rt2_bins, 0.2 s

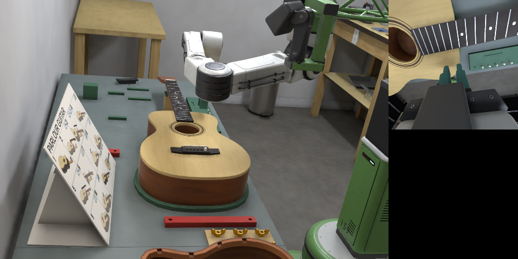R 604 -152 1011, 0 0 -100, 0 -100 0, 18. Base. Camera 969 1390 1624, -20 -89 -41, -98 16 12

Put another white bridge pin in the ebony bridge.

0 109 95 119 128 128 128 206 128 128 128
